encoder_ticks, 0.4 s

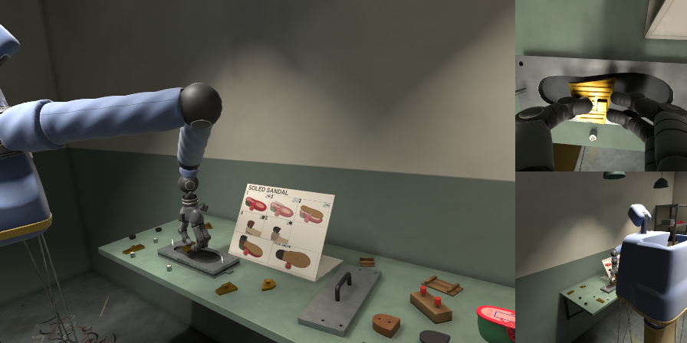R joints 97 46 -123 118 -60 -7 -118, 619 -245 60, -1 6 -100, 12 -99 -6, 23, tips 0 -25 159, 15 23 162, -15 19 162. Torso joints 797. Base. Camera -33 -1477 620, 62 76 -20, 76 -64 -8
3156,2569,650,3395,1362,1971,704,23,0,-25,159,15,23,162,-15,19,162,797,0,0,2048

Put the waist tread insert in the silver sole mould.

3151,2539,650,3352,1332,2032,703,9,0,-10,150,15,12,156,-15,9,156,797,0,0,2048
